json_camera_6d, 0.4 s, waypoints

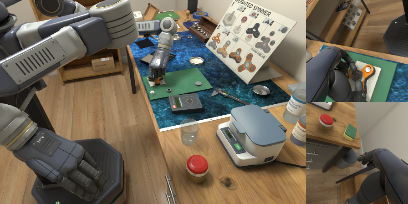R -164 158 457, 5 76 65, 96 14 -23, 96, tips 15 -12 123, 21 106 124, 4 106 125, -13 107 122, -28 104 102. L 16 -110 1004, 5 76 65, 46 -59 66, 13, tips 17 -28 107, 18 -66 108, 7 -45 63, -10 -43 56, -22 -42 51. Base. Camera 594, -5 -76 -65
{"right": {"position": [-0.164, 0.158, 0.457], "rotation": [0.260, -0.637, 0.726, 0.964, 0.135, -0.227], "gripper": 0.096, "thumb": [0.015, -0.012, 0.123], "index": [0.021, 0.106, 0.124], "middle": [0.004, 0.106, 0.125], "ring": [-0.013, 0.107, 0.122], "little": [-0.028, 0.104, 0.102]}, "left": {"position": [0.016, -0.110, 1.004], "rotation": [-0.889, -0.260, 0.378, 0.456, -0.593, 0.664], "gripper": 0.013, "thumb": [0.017, -0.028, 0.107], "index": [0.018, -0.066, 0.108], "middle": [0.007, -0.045, 0.063], "ring": [-0.010, -0.043, 0.056], "little": [-0.022, -0.042, 0.051]}, "base": [0.000, 0.000, 0.000]}

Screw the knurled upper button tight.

{"right": {"position": [-0.164, 0.157, 0.457], "rotation": [0.260, -0.636, 0.726, 0.964, 0.135, -0.227], "gripper": 0.096, "thumb": [0.015, -0.012, 0.123], "index": [0.021, 0.106, 0.124], "middle": [0.004, 0.106, 0.125], "ring": [-0.013, 0.107, 0.122], "little": [-0.028, 0.104, 0.102]}, "left": {"position": [0.016, -0.110, 1.006], "rotation": [-0.881, -0.272, 0.387, 0.471, -0.588, 0.657], "gripper": 0.013, "thumb": [0.017, -0.027, 0.107], "index": [0.018, -0.067, 0.108], "middle": [0.007, -0.045, 0.063], "ring": [-0.010, -0.044, 0.056], "little": [-0.021, -0.041, 0.052]}, "base": [0.000, 0.000, 0.000]}
